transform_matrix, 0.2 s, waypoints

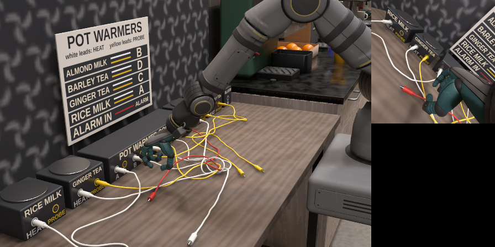R 548 157 883, -1 9 -100, 100 1 -1, 11, tips 14 23 91, 15 57 92, 5 36 62. Base. Camera -4 1008 1358, 46 -83 -33, -88 -48 -2
matrix: -0.004 1.000 -0.011 0.548 0.996 0.005 0.087 0.157 0.087 -0.010 -0.996 0.883; gripper: 0.011; thumb: 0.014 0.023 0.091; index: 0.015 0.057 0.092; middle: 0.005 0.036 0.062
base: 0.000 0.000 0.000

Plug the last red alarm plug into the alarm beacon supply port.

matrix: -0.220 0.975 -0.031 0.560 0.970 0.222 0.099 0.168 0.103 -0.009 -0.995 0.871
